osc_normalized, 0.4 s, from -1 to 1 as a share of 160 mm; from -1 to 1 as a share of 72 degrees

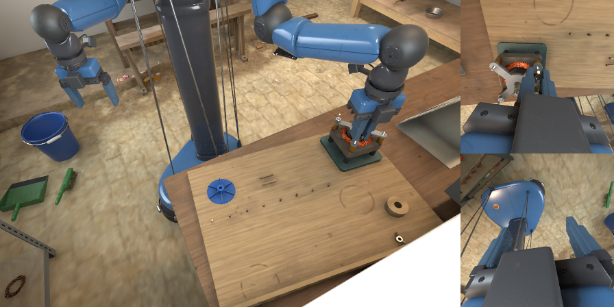R 215 -245 157, 0 0 -100, 0 -100 0, 94. L 387 453 144, 0 0 -100, 11 -99 0, 13. Base. Camera 812 155 635, -62 -3 -79, 3 100 -6

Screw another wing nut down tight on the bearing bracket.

[0.000, 0.000, 0.000, 0.000, 0.000, 0.000, -1.00, -0.007, -0.012, -0.078, 0.000, 0.000, 0.000, 0.82, 0.000, 0.000, 0.000]
